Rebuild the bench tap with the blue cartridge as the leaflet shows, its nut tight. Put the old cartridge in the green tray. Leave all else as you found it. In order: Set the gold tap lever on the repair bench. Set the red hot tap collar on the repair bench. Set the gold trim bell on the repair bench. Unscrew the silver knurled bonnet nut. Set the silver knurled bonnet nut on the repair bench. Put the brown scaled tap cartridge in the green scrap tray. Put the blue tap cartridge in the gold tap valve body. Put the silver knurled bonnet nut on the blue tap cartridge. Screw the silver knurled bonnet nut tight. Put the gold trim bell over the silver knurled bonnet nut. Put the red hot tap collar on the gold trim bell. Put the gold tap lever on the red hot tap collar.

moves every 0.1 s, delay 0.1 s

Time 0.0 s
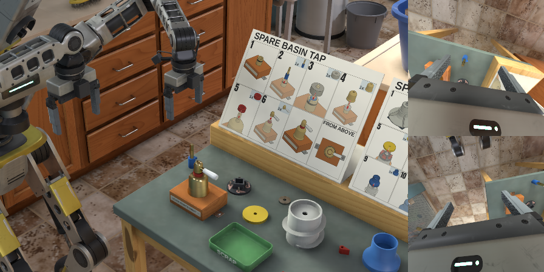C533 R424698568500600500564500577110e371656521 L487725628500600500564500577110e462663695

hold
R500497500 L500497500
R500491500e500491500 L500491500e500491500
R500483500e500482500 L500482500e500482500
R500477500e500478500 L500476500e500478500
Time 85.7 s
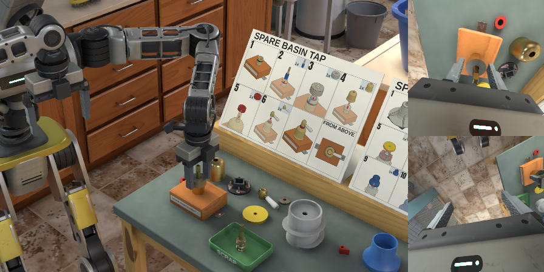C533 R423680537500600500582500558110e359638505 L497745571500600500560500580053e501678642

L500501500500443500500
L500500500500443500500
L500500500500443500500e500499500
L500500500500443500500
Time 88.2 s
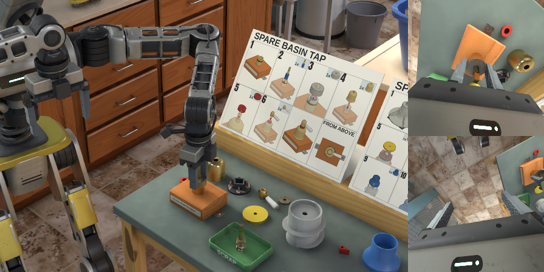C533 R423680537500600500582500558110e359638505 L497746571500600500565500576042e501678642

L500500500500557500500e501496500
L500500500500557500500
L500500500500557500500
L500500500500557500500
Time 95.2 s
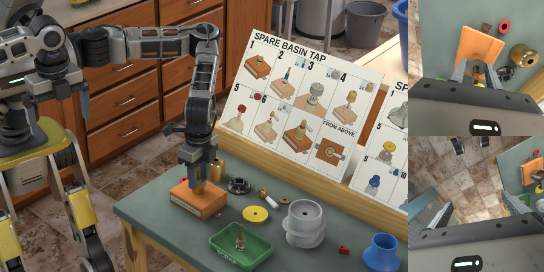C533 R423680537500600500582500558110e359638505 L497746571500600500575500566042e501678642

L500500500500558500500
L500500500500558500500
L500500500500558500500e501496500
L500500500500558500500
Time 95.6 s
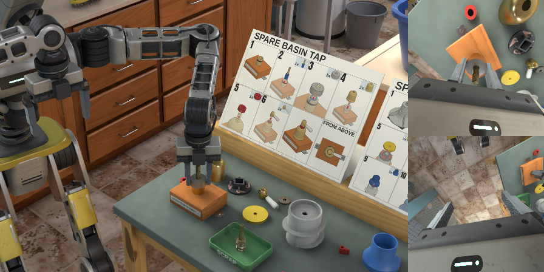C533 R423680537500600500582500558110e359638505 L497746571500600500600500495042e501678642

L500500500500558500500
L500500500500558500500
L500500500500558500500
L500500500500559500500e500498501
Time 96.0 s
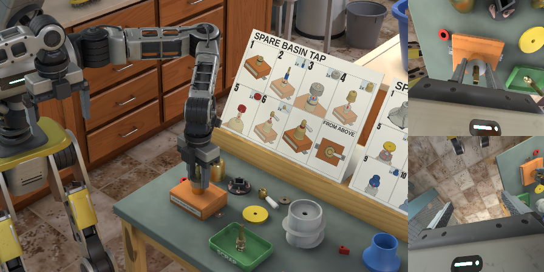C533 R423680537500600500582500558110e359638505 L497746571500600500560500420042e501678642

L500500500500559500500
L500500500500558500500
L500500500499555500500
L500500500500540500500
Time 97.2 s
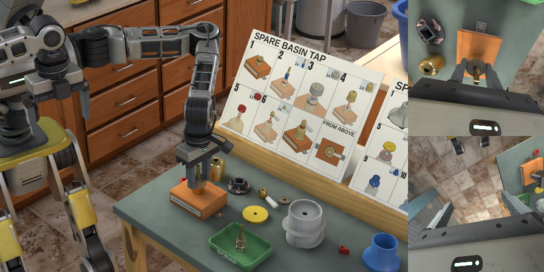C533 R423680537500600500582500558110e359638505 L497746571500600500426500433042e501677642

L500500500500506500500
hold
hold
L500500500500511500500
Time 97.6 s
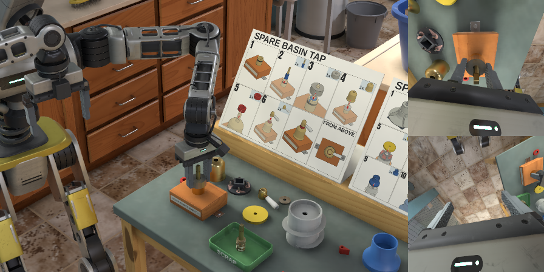C533 R423680537500600500582500558110e359638505 L497746571500600500417500445041e501677642

L500500500500522500500
L500500500500526500500
L500500500500526500500
L500500500500516500500
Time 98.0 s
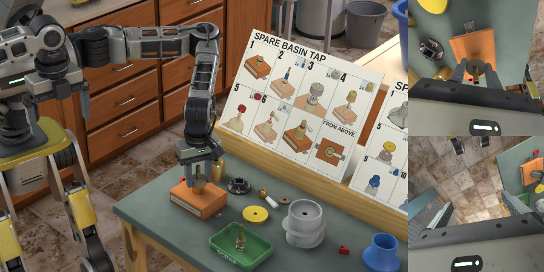C533 R423680537500600500582500558110e359638505 L497746571500600500404500471042e501677642

L500500500500506500500
hold
hold
L500500500500500500512
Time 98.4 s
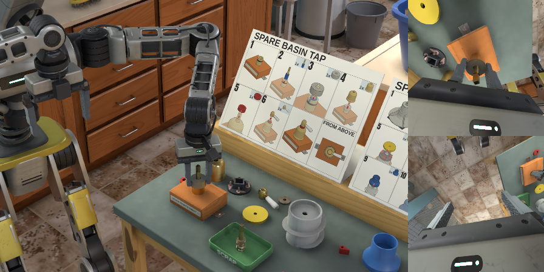C533 R423680537500600500582500558110e359638505 L497746571500600500402500480042e501677642

hold
hold
hold
L500500500500490500500
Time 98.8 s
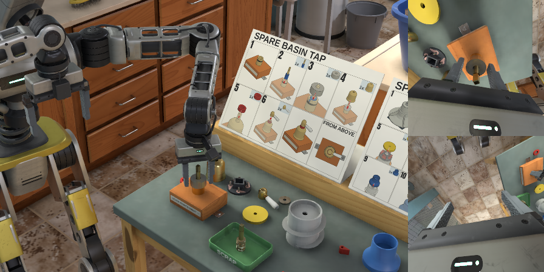C533 R423680537500600500582500558110e359638505 L497746571500600500402500480054e501677642

L500500500500472500500
L500500500500458500500e501496499
L500500500500451500500
L500499500500448500500
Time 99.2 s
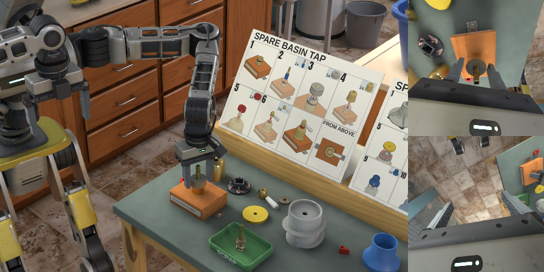C533 R423680537500600500582500558110e359638505 L497746571500600500421500438054e501677642

L500500501500447500500
L500500500500447500500
L500500500500447500500
L500500500500447500500
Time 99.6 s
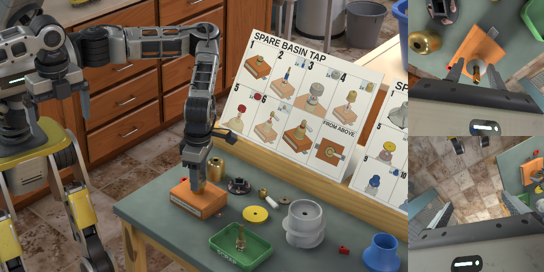C533 R423680537500600500582500558110e359638505 L497746571500600500480500402054e501677642

L500500500500447500500e501497499
L500500500500449500500
L500500499500452500500
L500501500500465500500
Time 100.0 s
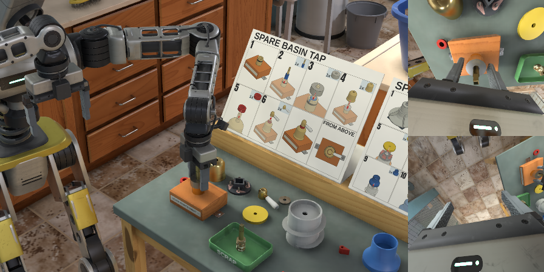C533 R423680537500600500582500558110e359638505 L497746571500600500563500423054e501677642

L500500500500484500500
hold
hold
L500500500500500500460
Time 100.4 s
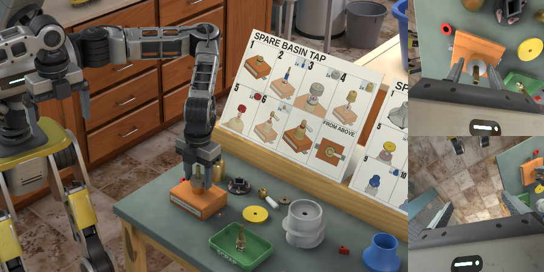C533 R423680537500600500582500558110e359638505 L497746571500600500580500439054e501678642

L500500500500500500460
L500500500500500500460
L500500500500500500490
L500500500500502500490
L500500500500511500490
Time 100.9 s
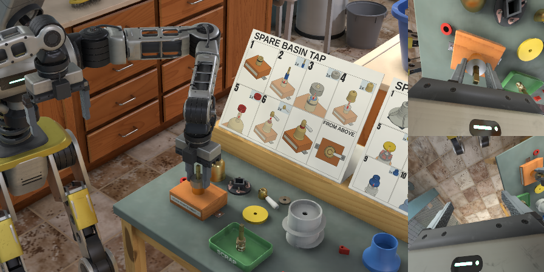C533 R423680537500600500582500558110e359638505 L497746571500600500580500439041e501678642

L500500500500521500500
L500500500500528500500
L500500500500527500500
L500500500500516500500
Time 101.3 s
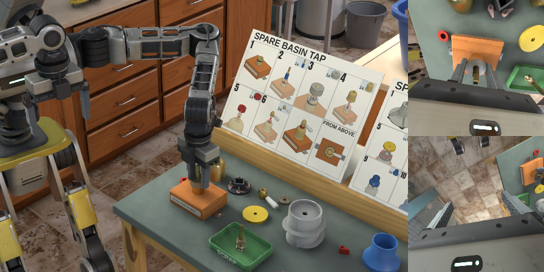C533 R423680537500600500582500558110e359638505 L497746571500600500558500419042e501678642

hold
L500500500500501500500
hold
L500500500500502500500
L500500500500511500500
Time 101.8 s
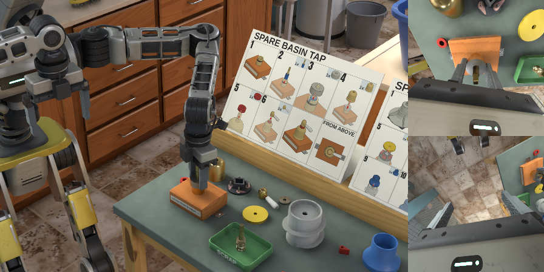C533 R423680537500600500582500558110e359638505 L497746571500600500551500414041e501678642

L500500500500522500500
L500500500500528500500e500498500
L500500500500526500500
L499500500500516500500
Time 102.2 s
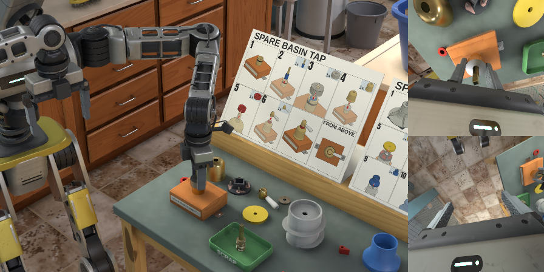C533 R423680537500600500582500558110e359638505 L497746571500600500518500402042e501678642

L499500500500506500500
hold
hold
L500500500500500500527
hold
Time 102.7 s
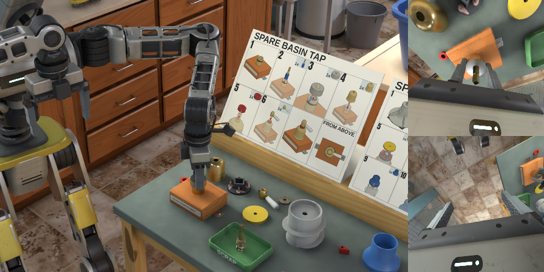C533 R423680537500600500582500558110e359638505 L497746571500600500514500401041e501678642

hold
hold
L500496500
L500488500
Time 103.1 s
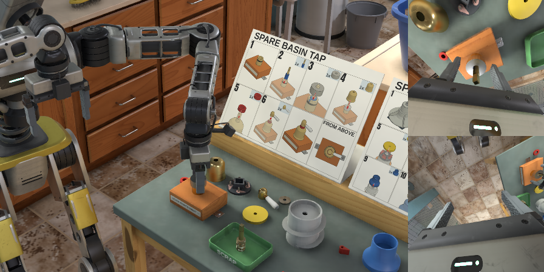C533 R423680537500600500582500558110e359638505 L497746571500600500514500401068e501678642

L500477501
L501467502
L505466511
L510473526
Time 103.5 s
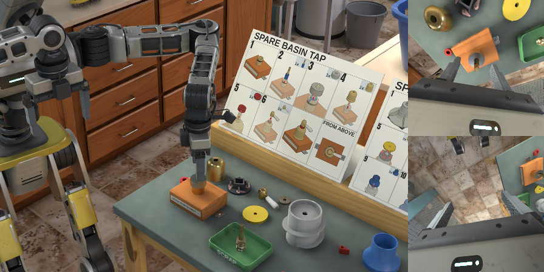C533 R423680537500600500582500558110e359638505 L498734572500600500513500401068e500675644

L515487539
L519502547
L519515546
L516524539
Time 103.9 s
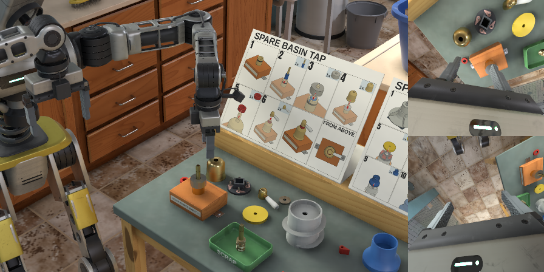C533 R423680537500600500582500558110e359638505 L504731590500600500514500401068e496675659

L511527528
L506525517
L504520508
L502514503
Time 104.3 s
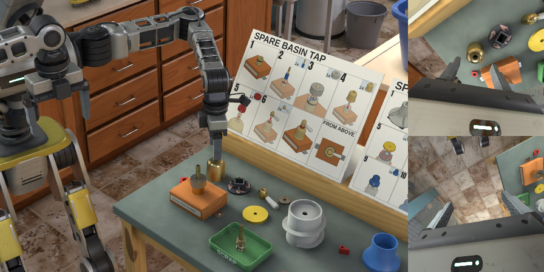C533 R423680537500600500582500558110e359638505 L509743601500600500514500401068e490676670

L501509501
L500505501
L500502500
hold
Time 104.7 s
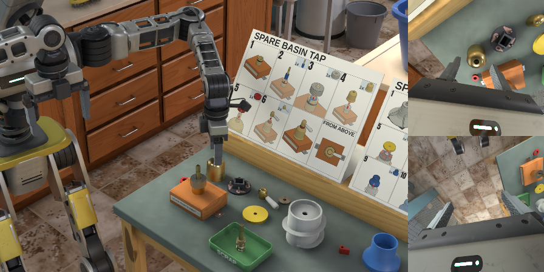C533 R423680537500600500582500558110e359638505 L509746601500600500514500401068e490676669

hold
L500507500
L500515499
L501521500
L501524500
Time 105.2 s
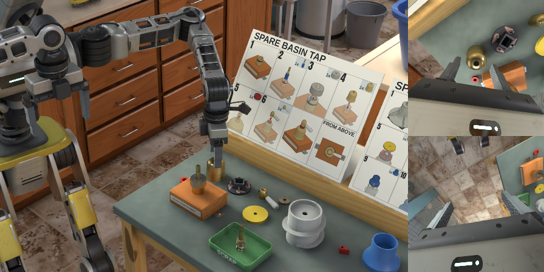C533 R423680537500600500582500558110e359638505 L509749601500600500514500401068e491677669

L500520500
L500513500
L499508500
L500504500
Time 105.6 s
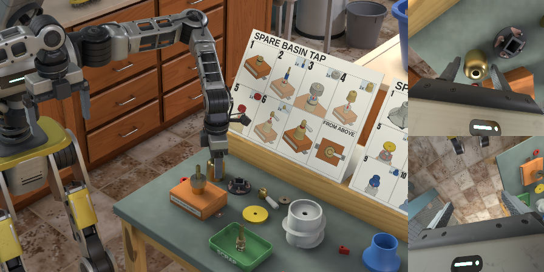C533 R423680537500600500582500558110e359638505 L509758601500600500514500401068e492678666

hold
hold
hold
L500500500500500500460
L500500500500500500460
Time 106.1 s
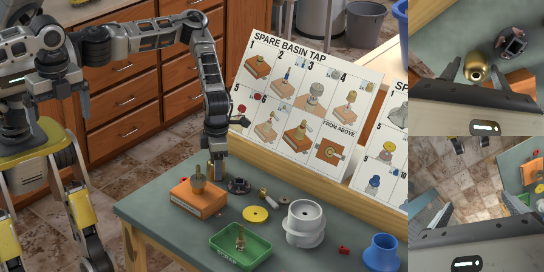C533 R423680537500600500582500558110e359638505 L509758601500600500514500401068e492678666

L500500500500500500460
L500500500500500500490
L500495500500500500490
L500487500500501500490
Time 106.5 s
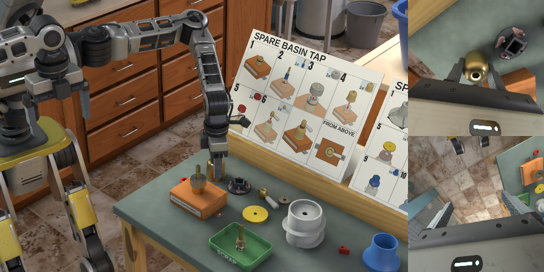C533 R423680537500600500582500558110e359638505 L509758601500600500514500401051e492678666

L498474496500498500500
L496460490500493500500
L493453481500489500500
L488454472500486501500
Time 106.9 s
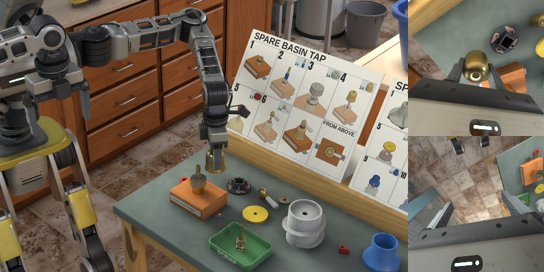C533 R423680537500600500582500558110e359638505 L508745598501600500520500402051e492677667

Re500501500 L486460466500484501500e513493474
L486468465500483500500
L487475468500482500500
L488483472500481500500
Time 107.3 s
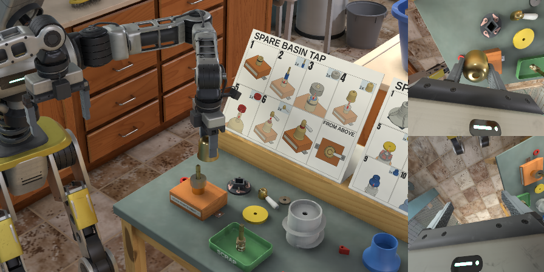C533 R423680537500600500582500558110e359638505 L503730585500600500541500409051e496674657

L490489476500482500500
L492493481500483500500
L494497485500485500500
L496501489499488500500
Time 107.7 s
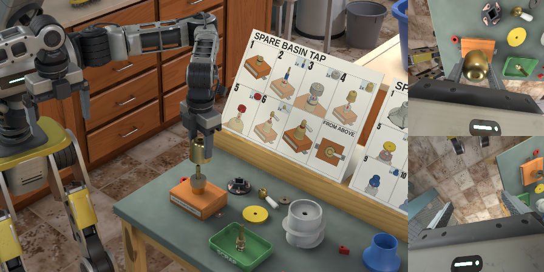C533 R423680537500600500582500558110e359638505 L498724575500600500564500423051e500672647

L497503493499492500500
L498503497500496500500
L500503499
hold
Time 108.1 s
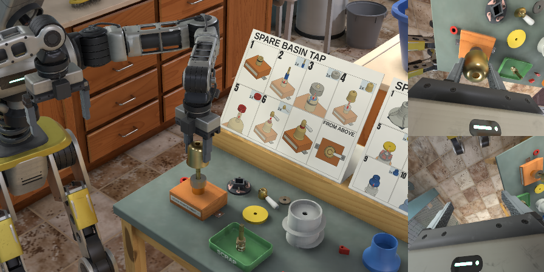C533 R423680537500600500582500558110e359638505 L497725571500600500574500432051e500672643

L500501500
hold
hold
hold
L500506501
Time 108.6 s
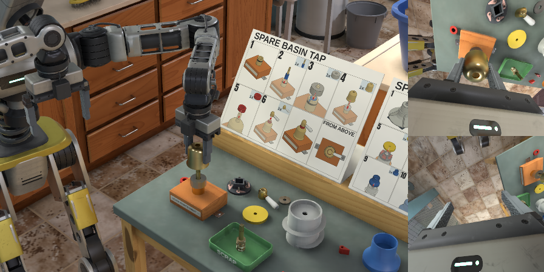C533 R423680537500600500582500558110e359638505 L497726571500600500574500432051e500672643

L500512501
L500520501
L500524500500499500500
L500523500500495500500
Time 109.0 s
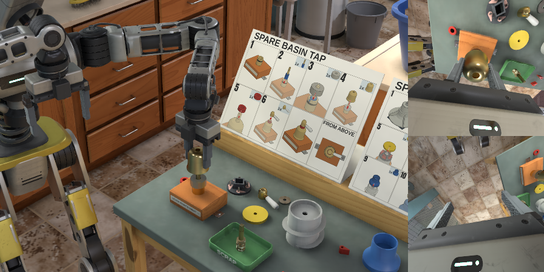C533 R423680537500600500582500558110e359638505 L497733572500600500574500432051e501674643

L500518499499491500500
L500516500499486500500
L500516500500484500500
L500516500500483500500
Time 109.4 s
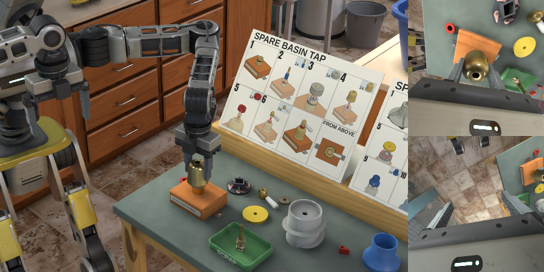C533 R423680537500600500582500558110e359638505 L497741571500600500584500445051e501677643

L500515500500484500500
L500513500500490500500e501499498
L500510500e500500498
L500505499e500502499
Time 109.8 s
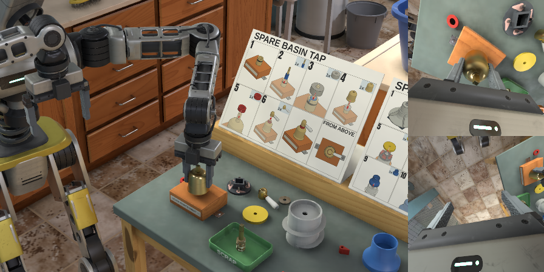C533 R423680537500600500582500558110e359638505 L497747571500600500593500462051e501678642

L499503500
hold
hold
L500501500500500500514
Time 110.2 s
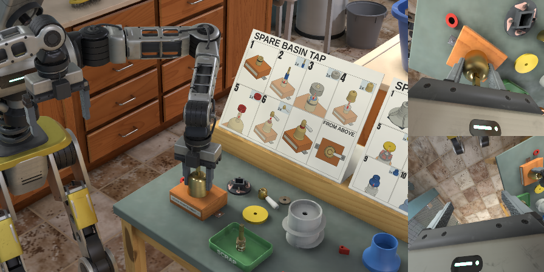C533 R423680537500600500582500558110e359638505 L497748571500600500592500462051e501678642

hold
hold
hold
L500498500500499500500
L500492500500495500500
